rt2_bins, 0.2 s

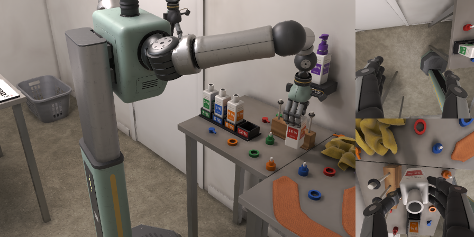R 569 -318 1013, 0 0 -100, -94 -34 0, 49, tips 0 -34 144, 23 33 146, 0 33 146, -23 33 146. L 442 427 1158, 0 0 -100, 0 -100 0, 126, tips 0 76 145, 23 -74 147, 0 -74 147, -23 -74 147. Base. Camera -411 -1212 1720, 41 78 -48, 88 -48 -3

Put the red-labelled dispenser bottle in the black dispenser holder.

0 121 155 138 128 128 123 185 128 128 128 128 128 128 128 128 128 128 128 128 128 128 128 128 128 128 0 128 128 128 128 128 128 128 128 128 128 128 128 128 128 128
